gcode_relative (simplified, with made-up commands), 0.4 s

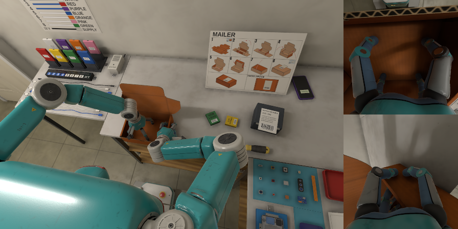R 456 -126 800, 78 0 -63, -48 65 -59, 20, tips 0 -16 121, 14 0 121, 0 18 119, -16 0 121. L 435 27 774, 0 0 -100, -67 74 0, 110, tips 0 61 123, 64 0 123, 0 -62 123, -63 0 123. Base. Camera 93 -316 1653, 44 20 -87, 20 -97 -13

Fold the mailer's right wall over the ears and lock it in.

T1 G91 G1 X0.6 Y0.1 Z-1.1 A-0.3 B-0.1 C0.1 S13.3
T1 M100 (thumb) 0.0 1.1 0.0
T1 M100 (middle) 0.0 -4.7 -1.7
T1 M100 (ring) 5.6 0.0 -2.8
T2 G91 G1 X0.0 Y0.0 Z0.0 A0.0 B0.0 C0.0 S94.9
